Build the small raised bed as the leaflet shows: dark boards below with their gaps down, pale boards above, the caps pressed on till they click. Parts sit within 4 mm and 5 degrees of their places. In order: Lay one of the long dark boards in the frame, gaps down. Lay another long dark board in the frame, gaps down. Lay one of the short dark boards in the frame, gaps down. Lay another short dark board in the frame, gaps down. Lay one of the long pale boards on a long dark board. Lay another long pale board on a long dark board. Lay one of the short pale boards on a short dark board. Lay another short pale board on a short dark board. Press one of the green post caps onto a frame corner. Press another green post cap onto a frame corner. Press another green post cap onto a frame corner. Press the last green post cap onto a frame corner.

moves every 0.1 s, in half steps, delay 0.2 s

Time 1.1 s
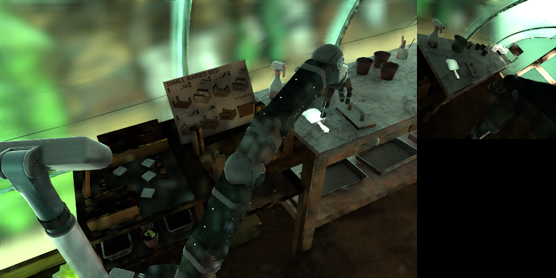C538 R584635457499600501577500564096t515488623i521606624m504606625e506628385

hold
R500496500
R500490500e500490500
R500480500e499474498
R500466500e499462498
R500458500e501460502
R500450500e506464506
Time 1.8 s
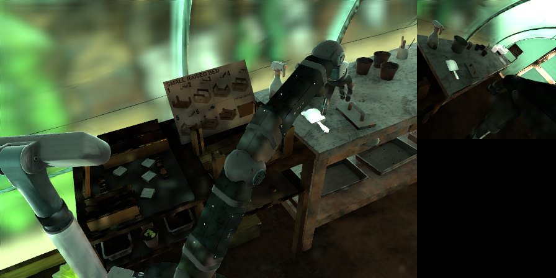C538 R583630457499600501577500564096t515488623i521606624m504606625e506624386

R500448500e509466506
R500452500e505462504
R500458500e500458500
R500458500e500458500
R500458500e500458500
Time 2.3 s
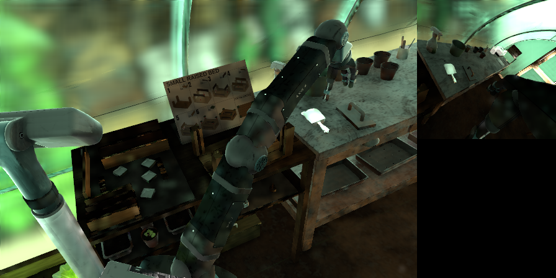C538 R583618457499600501577500564096t515488623i521606624m504606625e507613387

R500460500e499458498
R500458500e500458500
R500456500e500458500
R500456500e500458500
R500458500e500458500
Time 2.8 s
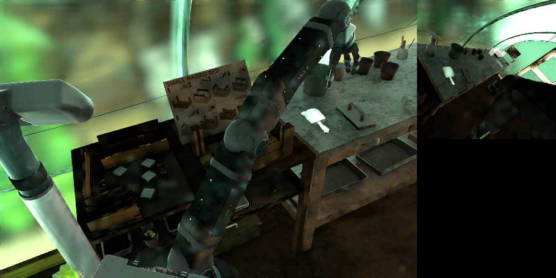C538 R583606457499600501577500564096t515488623i521606624m504606625e507602387

R500460500e500458500
R500460500e499458498
R500460500e500458500
R500460500e500458500
R500460500e500458500
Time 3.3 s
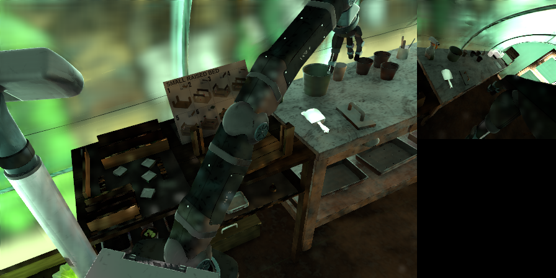C538 R583595457499600501577500564096t515488623i521606624m504606625e507591387

R500460500e499458498
R500462500e495454496
R500470500e490448492
R500482500e491464494
R500492500
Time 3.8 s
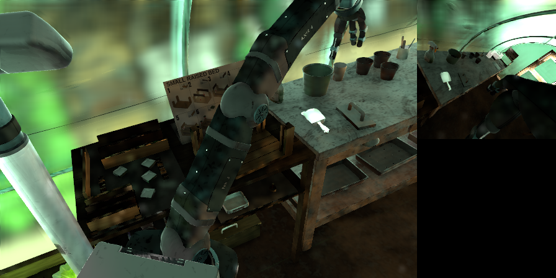C538 R584586457499600501577500564096t515488623i521606624m504606625e506579386

hold
hold
hold
hold
hold
Ri501500500
